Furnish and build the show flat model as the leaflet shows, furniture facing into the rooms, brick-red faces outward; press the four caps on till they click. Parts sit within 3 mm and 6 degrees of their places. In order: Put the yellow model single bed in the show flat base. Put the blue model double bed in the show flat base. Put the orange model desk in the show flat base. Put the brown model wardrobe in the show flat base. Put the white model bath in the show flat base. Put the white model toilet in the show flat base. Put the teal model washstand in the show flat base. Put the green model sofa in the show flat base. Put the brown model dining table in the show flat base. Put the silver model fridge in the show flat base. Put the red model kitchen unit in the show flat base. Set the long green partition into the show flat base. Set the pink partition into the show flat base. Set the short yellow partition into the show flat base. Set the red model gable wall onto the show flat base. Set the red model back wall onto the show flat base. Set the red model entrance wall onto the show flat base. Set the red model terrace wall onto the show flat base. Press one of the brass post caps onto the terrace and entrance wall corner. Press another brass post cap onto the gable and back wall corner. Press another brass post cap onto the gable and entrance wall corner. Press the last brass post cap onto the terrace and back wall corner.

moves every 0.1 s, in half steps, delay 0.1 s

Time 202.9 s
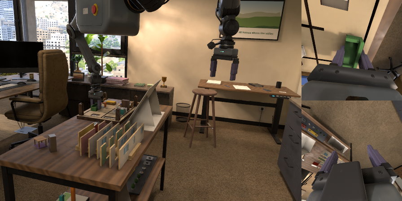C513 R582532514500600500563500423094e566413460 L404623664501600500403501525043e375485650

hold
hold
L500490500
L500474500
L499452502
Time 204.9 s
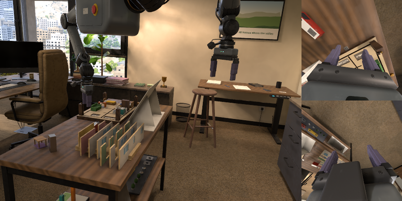C513 R582532514500600500563500423094e566413460 L403600606500600500448500585066e366474648

L480508393500542500500e495562466
L471508396500542500500
L462508403501542498500
L455508403500542500500
L451508405500542500500
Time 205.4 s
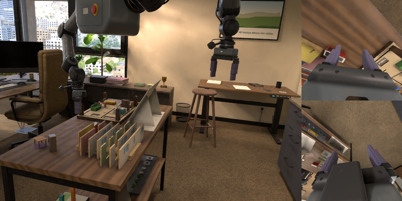C513 R583532514500600500563500423094e566413460 L398602580500600500481500598066e364491637

L451508405501542498500
L448508406501542498500
L450508407502542501500
L452508408502540501500e502548426
L449508404500540500500e504544422
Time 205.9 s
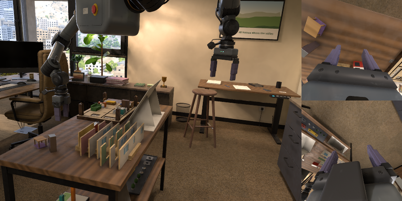C513 R582532514500600500563500423094e566413460 L383605551500600500525500597066e361505618

L450508407500542500500e502536421
L450508407500540500500e502530418
L459516419500534500500
L468530438500526500500
L480538461499518502500
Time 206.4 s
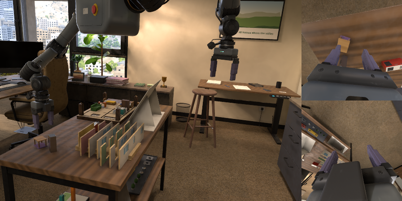C513 R582532514500600500563500423094e566413460 L370608526501600500558500581066e362515597

L489536484
L497526498500502500500
L500510500500500500500
hold
L500500500
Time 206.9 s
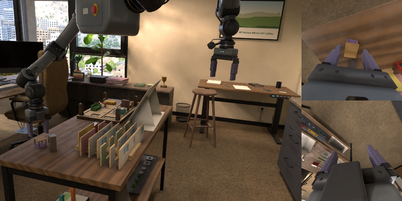C513 R582532514500600500563500423094e566413460 L367615521500600500565500576066e364517591

hold
hold
hold
L504508498
L509520494
L510532492
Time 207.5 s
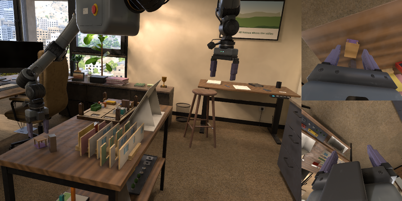C513 R582532514500600500563500423094e566413460 L367616521500600500565500576066e364517590

L506538494
L502534497
L500526500
L500514500
hold
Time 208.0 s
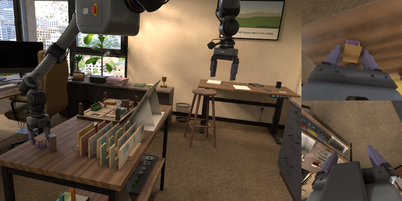C513 R582532514500600500563500423094e566413460 L369625519500600500565500576066e367519587

hold
L500500500500500500460
L500500500500500500460
L500500500500500500460
hold
L500500500500500500460
L500500500500500500460
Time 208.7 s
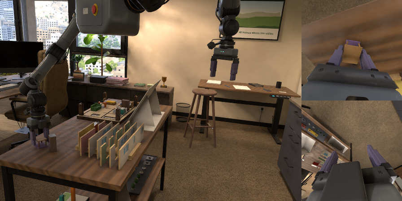C513 R582532514500600500563500423094e566413460 L369625519500600500565500576046e367519587

L500498500500500500490
L500486500500500500490
L500472500500500500490
L498464499e497496512
L498464499
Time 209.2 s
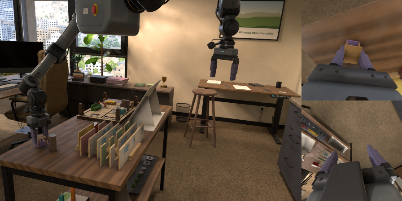C513 R582532514500600500563500423094e566413460 L369622519500600500565500576042e366519588

L500480500
L500494500
hold
hold
hold
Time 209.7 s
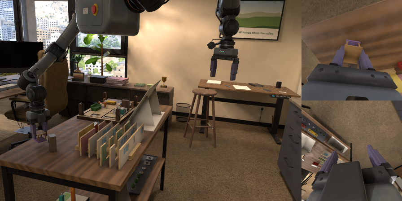C513 R582532514500600500563500423094e566413460 L369617519500600500565500576042e365518589

hold
L506496513
L512490529500498500500
L519492552500494500500
L524496570500492500500
L531496586500490500500
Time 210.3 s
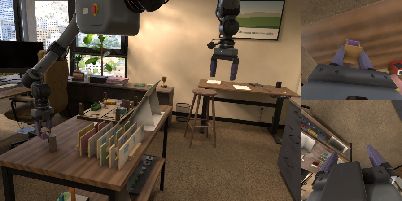C513 R582532514500600500563500423094e566413460 L372616527500600500562500578042e365517595

L535496595500488500500e503476585
L535496598500488500500
L536494596500490500500
L536494596500490500500
L536496596500488500500
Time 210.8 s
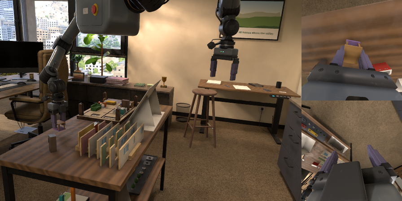C513 R582532514500600500563500423094e566413460 L381614553500600500554500584042e365509618

L536496596500488500500
L536496596500488500500
L536494596498490499500
L535494595498490499500
L535496595500488500500
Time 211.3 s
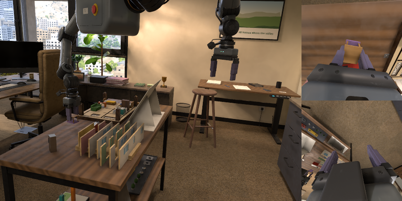C513 R582532514500600500563500423094e566413460 L390613577500600500546500589042e365495635

L536496596500488500500
L536494596500490500500
L536494596500490500500
L535496595500488500500
L535496598500488500500
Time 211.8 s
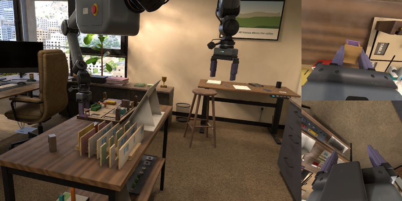C513 R582532514500600500563500423094e566413460 L401611607500600500535500594042e368483646

L535494595500490500500
L533496587499490502500
L526506571499492502500e518498513
L521516553500494500500
L513524532
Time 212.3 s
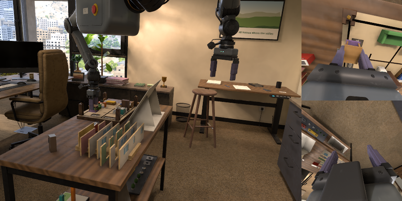C513 R582532514500600500563500423094e566413460 L409612630500600500526500597042e371478650

L504526512
L501518503
L500508500
hold
hold
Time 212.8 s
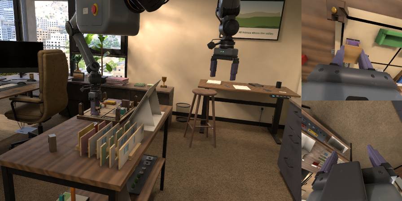C513 R582532514500600500563500423094e566413460 L411616633500600500525500597042e373481650

hold
L500506500
L500512500502498501500
L498514499
L500514500500500500500
L500512500
L500508500
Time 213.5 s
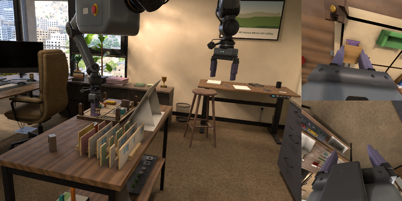C513 R582532514500600500563500423094e566413460 L410619632500600500525500597042e374484650

L500506500
hold
hold
L500502500500500500514
hold
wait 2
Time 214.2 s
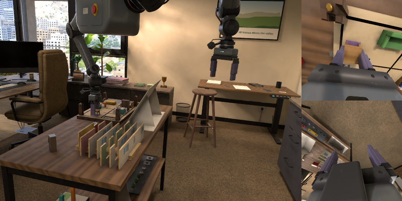C513 R582532514500600500563500423094e566413460 L410620633500600500525500597042e374485649

hold
hold
L500496500
L500482500
L500466500
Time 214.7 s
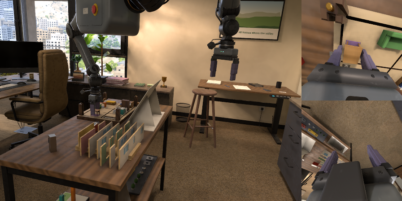C513 R582532514500600500563500423094e566413460 L410620632500600500525500597056e374485649

L499446497
L498434489500502500493
L493448467500506500500
L489470439500510500500
L484484412500514500500
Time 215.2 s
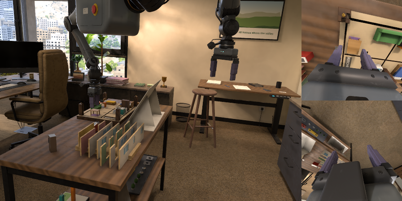C513 R582532514500600500563500423094e566413460 L410607629500600500527500596056e370474651

L480492400500516500500
L480496393498518499500
L481496391500518500500
L478494392500518500500
L478494392500518500500e498550473
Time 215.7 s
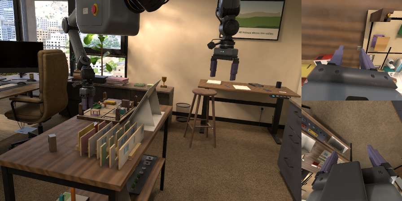C513 R582532514500600500563500423094e566413460 L405604602500600500541500591049e368480647

L478494392500518500500e496558465
L480494393501518498500e495566452
L477494391500518500500
L479496395500518500500
L481496396501516498500
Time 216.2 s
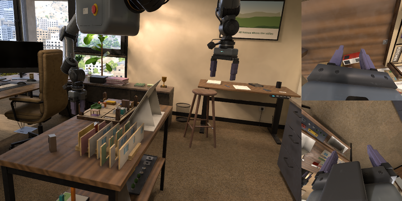C513 R582532514500600500563500423094e566413460 L399602572500600499556501583049e367496636

L480496393501518498500
L480494393502518501500
L480494393502518501500
L480496393500518500500
L480496393501518498500e480518386
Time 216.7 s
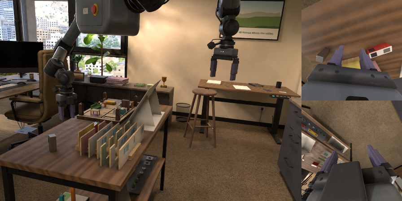C513 R583532514500600500563500423094e566413460 L393601543500600500569501572049e367514612

L481494396501516498500e462494377
L479494399502516501500e463482382
L483506418502514501500e474480403
L487516438500510500500e482480427
L494526465500506500500e494490461
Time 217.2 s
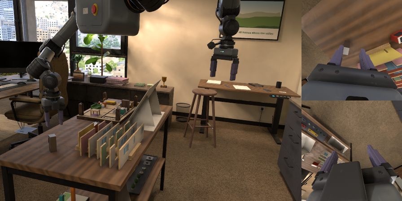C513 R582532514500600500563500423094e566413460 L388601515500600500580500560049e360514581

L497528486
L501518498
L500506500
hold
hold
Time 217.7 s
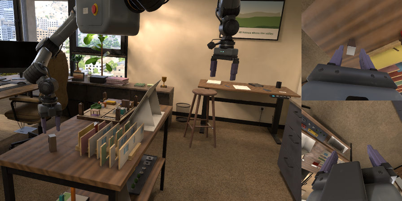C513 R582532514500600500563500423094e566413460 L387606510500600500581500558049e360513575

hold
L503510495
L506524490500502500500
L507538488
L504546493
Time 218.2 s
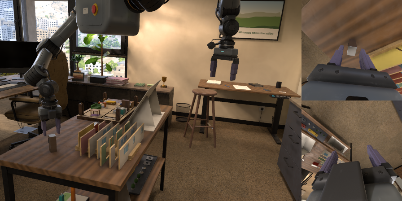C513 R582532514500600500563500423094e566413460 L388609509500600500582500558049e361514574

L501550498
L500550500
L500542500
L501532498
L500518500
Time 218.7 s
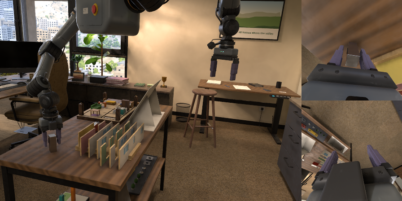C513 R582532514500600500563500423094e566413460 L388622508500600501582500558049e365517571

hold
hold
L500498500500500500460
L500498500500500500460
L500500500500500500460
L500500500500500500460
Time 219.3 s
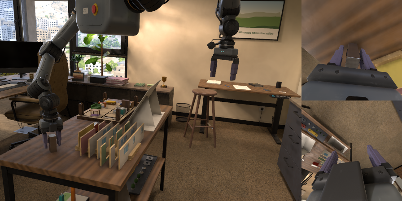C513 R582532514500600500563500423094e566413460 L388623508500600500582500558043e366517571

L500500500500500500468
hold
L500498500
L500486500
L498472499
L498464499
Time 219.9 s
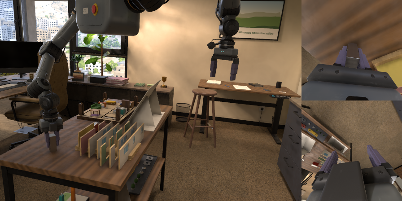C513 R582532514500600500563500423094e566413460 L389622508500600500582500558031e366517571

L500464500
L500478500500500500500
L500494500
hold
hold
L501500517500502500500
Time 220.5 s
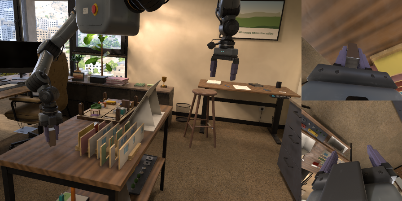C513 R582532514500600500563500423094e566413460 L388615508500600500582500558031e363515572

L499498539500506500500
L498496567500510500500e491500567
L498496586500514500500
L498496600500516500500
L497494607500516500500
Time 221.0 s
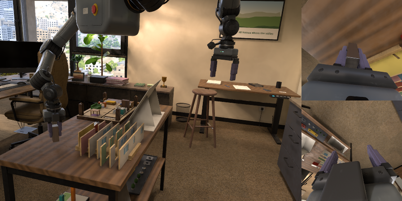C513 R582532514500600500563500423094e566413460 L388615522500600500586500551031e361515586

L496494611500516500500
L498496612500518500500
L499496610498518499500
L499494610498516499500
L498494612500516500500
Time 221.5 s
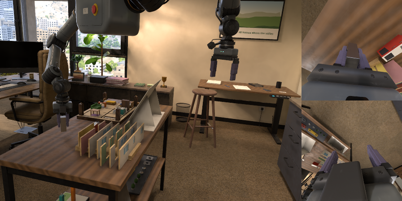C513 R582532514500600500563500423094e566413460 L387613551500600500593500537031e358505613

L499494610500518500500
L507494609500518500500
L517494608500518500500
L536496601500518500500
L556494592500518500500
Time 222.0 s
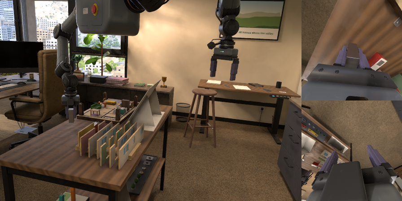C513 R582532514500600500563500423094e566413460 L389612582500600500598500521031e360490634

L576494579500518500500
L587494569500518500500
L590494564500518500500
L588494563500518500500
L591496562499518502500
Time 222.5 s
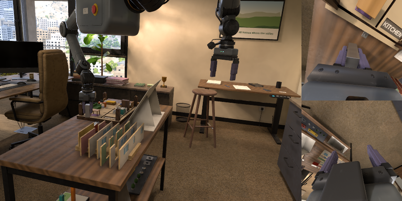C513 R582532514500600500563500423094e566413460 L409610604500600501600500503031e367485643

L591496562499516502500
L591494562500516500500e546526517
L590494564500518500500
L591494562500518500500
L584496558499516502500
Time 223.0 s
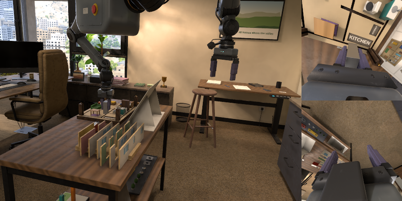C513 R582532514500600500563500423094e566413460 L434609621500600500599500487031e378492648

L571508549499514502500
L555518537500510500500
L530526519500506500500
L512530510
L502520504
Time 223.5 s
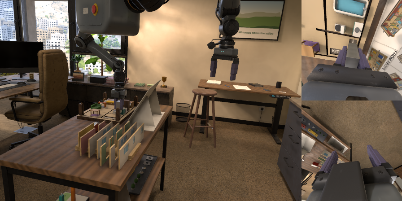C513 R583532514500600500563500423094e566413460 L451612633500600500597500476031e389500649

L500508500501500498500
L498502499
hold
hold
hold
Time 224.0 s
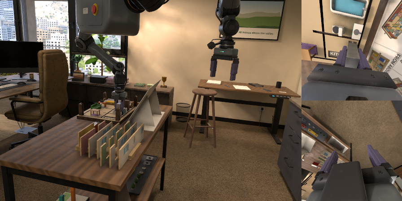C513 R582532514500600500563500423094e566413460 L451614633500600500597500475031e390501648

L500506500
L500512500
L498514499
L500512500
L501510498
L501510498
